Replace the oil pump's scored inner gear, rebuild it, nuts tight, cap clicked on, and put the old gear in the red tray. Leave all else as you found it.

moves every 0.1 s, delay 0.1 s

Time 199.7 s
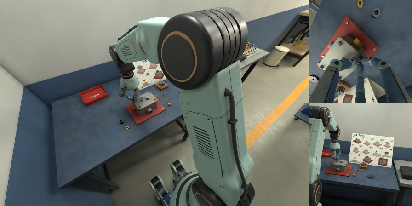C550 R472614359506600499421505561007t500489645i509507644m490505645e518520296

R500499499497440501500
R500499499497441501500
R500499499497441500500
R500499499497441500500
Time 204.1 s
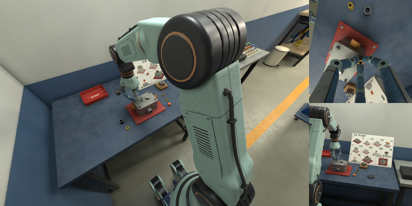C550 R472613359506600499435505576008t500488646i510506646m489506646e518521296

R500499500498446501500
R500499500498446501500i478487484
R500499499497446501500t500517490
R500499499497447500500t500517489i477487483m522488484
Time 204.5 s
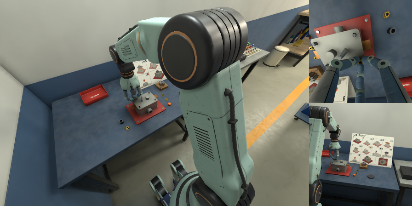C550 R472613359506600499400506505007t500489645i510506646m490505645e518520296

R500499500497447500500i477486483
R500499499497446501500t500518489
R500499499497446501500i476485482m523489484
R500499499497446501500t500520487i475484480m524489482
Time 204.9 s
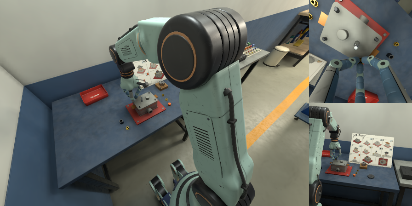C550 R472613359506600499428503431006t500489645i509506646m490504644e518521296

R500499499497446501500
R500499499498450501500
R500499499499470501500m525488482
R501499499499489500500t500521486i473484478
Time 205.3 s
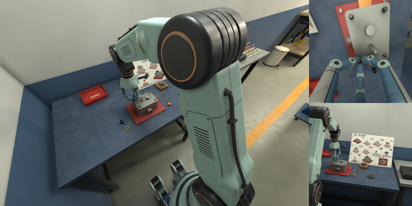C550 R472613359506600499494499400007t500489645i510505646m490505644e518520296

hold
Rt500522486m525487481
Rt500517490i478488484m520490486
R500497499t500506497i492496496m507496496
R500494499501505500500t500499500i501500500m499500500
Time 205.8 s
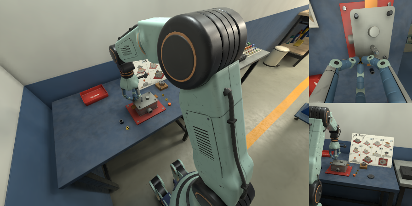C550 R472613359506600498498499400007t500488645i510505646m490505645e518521296

R501493499502525500500t500498500i502501500m498501500
R501492500502547499500
R500491500502557499500
R500491500503559499500t500498500i502502500m498501501
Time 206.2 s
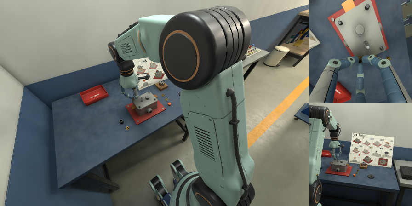C549 R472611359506600499462501408011t500486645i512506646m489506645e519520296

R500494500503560499500t500498501i502502500m498502501
R500498500503559499500t500497501m498502501
R500500500503559499500m498502501
R500500500503560499500i501501501
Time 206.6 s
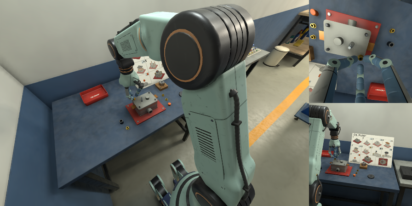C550 R472608359506600499402505482016t500484646i514508646m486508646e519519295

R500500500502559499500
R500500500502559499500
R500500500503560499500
R500500500503560499500
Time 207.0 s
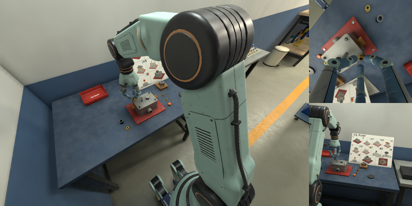C550 R472608359506600498425505566019t500483646i515509647m485508646e519520295

R500500500503559499500
R500500501503558499500
R500500500503559499500
R500500500503559499500
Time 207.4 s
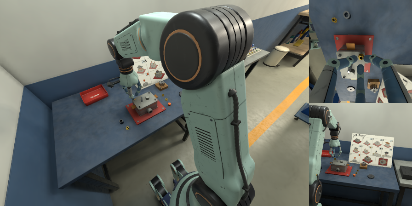C550 R472608359506600499505501600019t500483646i515509647m485508646e519520295

R500500500503559499500
R500500500503559499500
R500500500503559499500
R500501500503559499500
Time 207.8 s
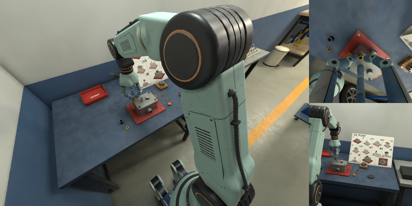C550 R472608359506600498581496559019t500483646i515509647m485508646e519520295

R500505500503559499500
R500510500503559499500
R500512500504560499500
R500510500503556499500
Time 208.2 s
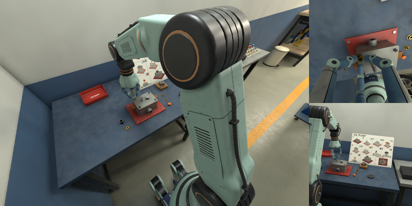C550 R472610359506600498599494485019t500483646i515509647m485509646e519520296

R500505499502534499500
R500502500501512499500
R500500500500502500500
hold
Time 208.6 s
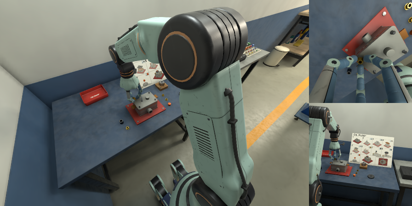C550 R472613359506600499577495436019t500483646i515509647m485509646e518520296

R500500500
Rt500504500i495497499m503498500
R500500500500498500500
R500500500500492500500t500504500i495497500m504498500
R500500500499474500500t500499500i500500501m504498500
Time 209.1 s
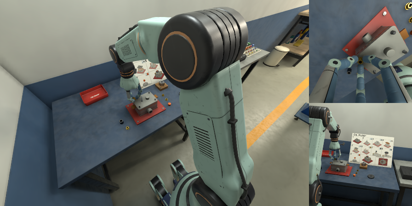C550 R472613359506600499578495437013t500485646i512507647m487507646e518520296

R500500500497455501500t500499500i501500500m504498500
R500500500497446501500t500502499i497498498m501499499
R500500500497445501500t500506498i492495496m505497497
R500500500497444501500t500509496i488493494m510495494
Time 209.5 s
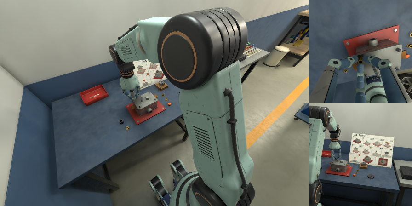C550 R472613359506600499599494490012t500485647i512507647m489506647e518520296

R500500500497444501500t500509496i487492493m511495494
R500500500497443501500
R500500500497444501500
R500500500497444501500
